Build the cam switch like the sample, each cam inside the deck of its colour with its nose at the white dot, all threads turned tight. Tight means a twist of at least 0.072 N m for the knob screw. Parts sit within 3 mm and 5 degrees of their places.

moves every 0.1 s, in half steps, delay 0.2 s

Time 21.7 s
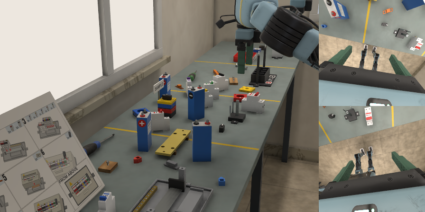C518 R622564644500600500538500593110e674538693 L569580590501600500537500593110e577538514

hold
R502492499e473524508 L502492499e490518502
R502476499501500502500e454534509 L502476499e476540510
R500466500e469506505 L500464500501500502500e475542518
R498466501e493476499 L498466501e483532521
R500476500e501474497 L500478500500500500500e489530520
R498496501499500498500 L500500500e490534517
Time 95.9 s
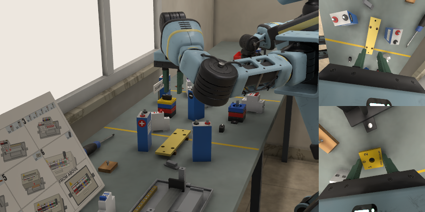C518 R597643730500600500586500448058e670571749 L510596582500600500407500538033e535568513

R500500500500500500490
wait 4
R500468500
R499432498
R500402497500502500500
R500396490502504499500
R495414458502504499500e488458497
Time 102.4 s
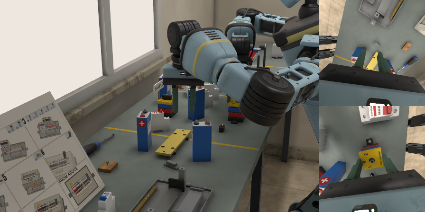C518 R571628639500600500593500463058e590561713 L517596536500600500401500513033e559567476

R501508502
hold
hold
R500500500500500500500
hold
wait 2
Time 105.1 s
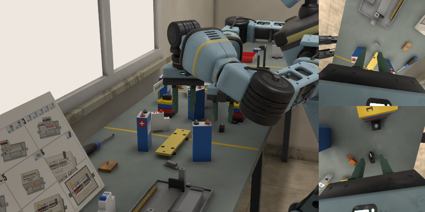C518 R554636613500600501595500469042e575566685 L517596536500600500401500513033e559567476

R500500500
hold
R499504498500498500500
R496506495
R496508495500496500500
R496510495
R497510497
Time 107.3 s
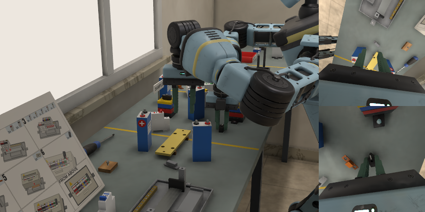C518 R553642612500600500596500471018e574570684 L517596536500600500401500513033e559567476

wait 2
R500468500500498500500
R502432499499496498500
R503404501500486500500
R506398508500474500500
R519414533500466500500
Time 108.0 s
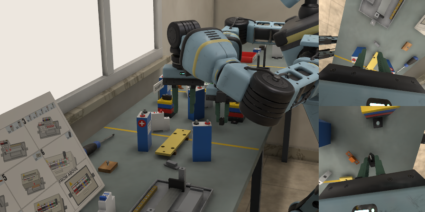C518 R553633612500600500596500473017e575566684 L517596536500600500401500513033e559567476

R537444560499464498500
R549474583499466498500e540482583
R554494590499468498500
R545504574502474499500
R530506550502476499500
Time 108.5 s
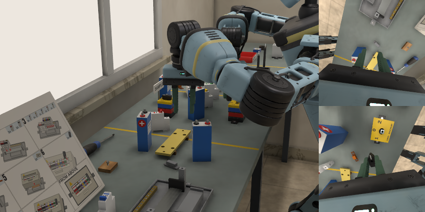C518 R562616626500600499600500504017e581556698 L517596536500600500401500513033e559567476

R516504526501452497500
R504502509499426498500
R500500500500412500500e499504498
R500500500500408500500
R500500500500408500500
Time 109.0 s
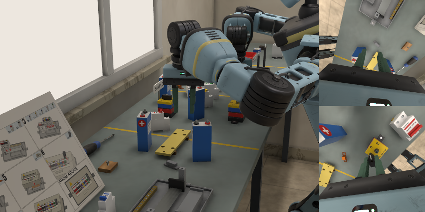C518 R567617636500600500587500549017e588558710 L517596536500600500401500513033e559567476

R500502500500414500500
R498506501500446500500
R497510503
R495510504
R496508502500500500500
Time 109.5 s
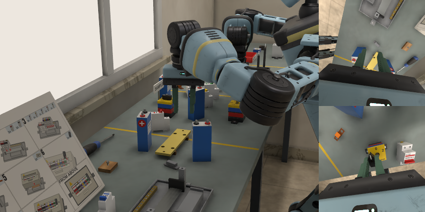C518 R567618636500600500539500592017e588561710 L517596536500600500401500513033e559567476

hold
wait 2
R503500501
R506502504
R508502508
R508504508
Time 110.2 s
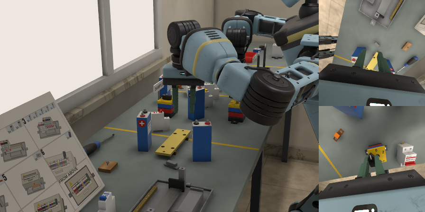C518 R567619636500600500538500592017e588562710 L517596536500600500401500513033e559567476

R509504505
R509504505
R507504506
R507504506500498500500
R507506506
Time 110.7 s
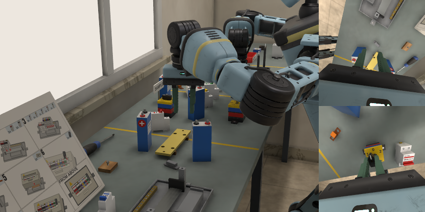C518 R569620638500600500538500592017e589562712 L517596536500600500401500513033e559567476

R507508506
R505508502
R503508501
R500510500
R500512500
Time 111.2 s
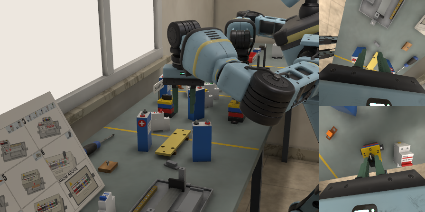C518 R571622639500600500537500593017e590563713 L517596536500600500401500513033e559567476

R500512500e498498496
R500510500
R500508500
R500508500
hold
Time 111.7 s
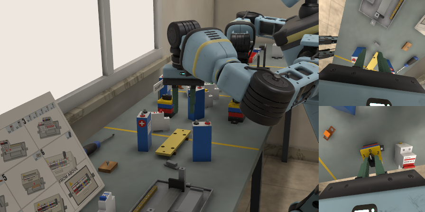C518 R571625639500600500537500593017e590564713 L517596536500600500401500513033e559567476

hold
R500502500500500500516
hold
hold
hold
